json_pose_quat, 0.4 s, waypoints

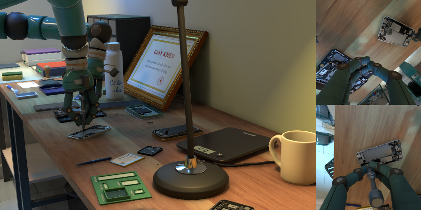R 497 -98 53, 1 0 -100, 96 26 1, 3, tips 0 -9 145, 12 9 146, -12 13 145. L 562 49 56, -29 -12 -95, -70 -65 29, 0, tips 0 6 145, 12 -4 146, -12 -3 146. Base. Camera 172 -1256 391, 43 87 -25, 90 -45 -2
{"right": {"position": [0.497, -0.098, 0.053], "rotation": [0.006, 0.607, 0.795, 0.004], "gripper": 0.003, "thumb": [0.000, -0.009, 0.145], "index": [0.012, 0.009, 0.146], "middle": [-0.012, 0.013, 0.145]}, "left": {"position": [0.562, 0.049, 0.056], "rotation": [0.112, 0.903, -0.400, -0.109], "gripper": 0.000, "thumb": [0.000, 0.006, 0.145], "index": [0.012, -0.004, 0.146], "middle": [-0.012, -0.003, 0.146]}, "base": [0.000, 0.000, 0.000]}

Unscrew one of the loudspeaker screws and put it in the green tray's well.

{"right": {"position": [0.497, -0.099, 0.050], "rotation": [0.005, 0.607, 0.795, 0.004], "gripper": 0.000, "thumb": [0.000, 0.011, 0.134], "index": [0.012, -0.001, 0.142], "middle": [-0.012, -0.009, 0.134]}, "left": {"thumb": [0.000, 0.004, 0.144], "index": [0.012, -0.002, 0.145], "middle": [-0.012, -0.002, 0.146]}}
